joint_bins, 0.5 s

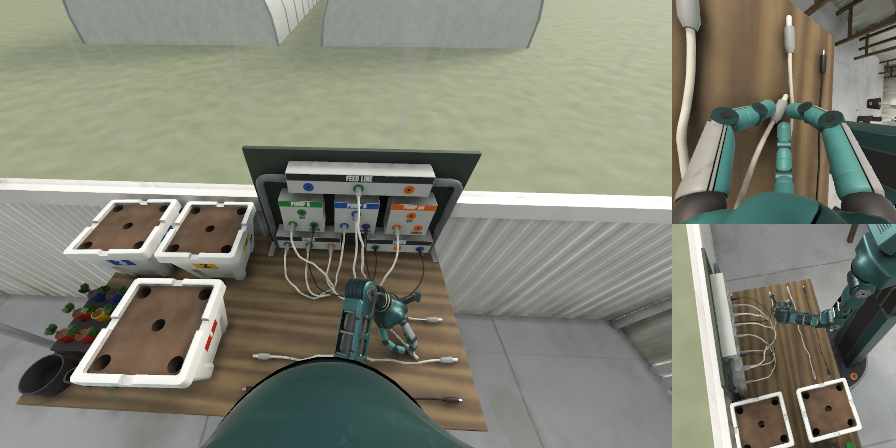R joints 18 2 107 -38 -91 166, 280 -230 791, -61 -42 -67, -76 53 37, 18, tips 0 -20 153, 10 6 153, -17 10 152. Torso joints 626. Base. Camera 109 -8 1520, 67 -7 -74, -10 -100 0

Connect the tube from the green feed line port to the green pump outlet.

128 127 126 128 130 130 27 128 128 128 128 128 128 128 128 128 128 128 128 128
